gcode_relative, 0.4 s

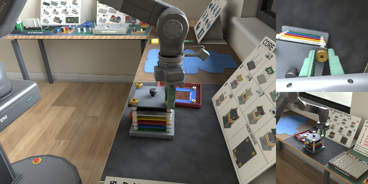R 713 45 880, 0 0 -100, 38 -93 0, 24. Base. Camera 789 -516 1241, -26 83 -50, 96 27 -4

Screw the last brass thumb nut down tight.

G91 G1 X0.2 Y-0.4 Z0.0 A0.0 B0.0 C19.5 S38.7
